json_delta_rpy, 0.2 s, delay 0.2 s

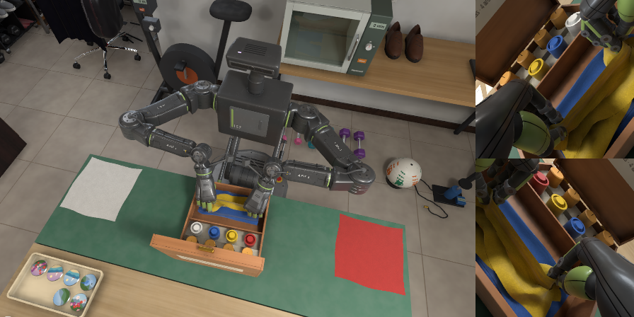R 418 -57 801, 0 -1 -100, 90 44 0, 0, tips 6 57 120, 22 50 126, 4 77 124, -13 58 122, -28 59 110. L 409 105 805, 1 0 -100, -96 28 -1, 0, tips 17 -34 123, 21 -46 124, 4 -43 124, -13 -47 122, -28 -49 109. Base. Camera 844 170 1864, -52 -15 -84, -29 96 1

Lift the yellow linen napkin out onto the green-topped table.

{"right": {"position": {"x": -1.7, "y": -0.7, "z": 10.9}}, "left": {"position": {"x": -2.0, "y": -0.5, "z": 11.1}}}
